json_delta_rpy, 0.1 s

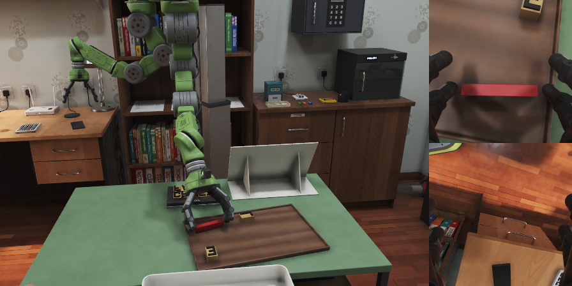R 360 -387 207, 10 8 -99, 99 -13 9, 126, tips 18 -74 147, 18 74 147, -18 74 147, -18 -74 147. L 254 674 40, 10 64 -77, 99 -15 0, 97, tips 18 57 147, 18 -57 147, -18 -56 146, -18 56 147. Base. Camera 708 1471 619, -48 -81 -35, -85 52 -2

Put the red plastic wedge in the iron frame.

{"left": {"grip": 0.70, "thumb": {"thumb_x": 0.0, "thumb_y": -1.0, "thumb_z": 0.0}, "index": {"index_x": 0.0, "index_y": 1.5, "index_z": 0.0}, "middle": {"middle_x": 0.0, "middle_y": 1.2, "middle_z": 0.0}, "ring": {"ring_x": 0.0, "ring_y": -1.2, "ring_z": 0.0}}}
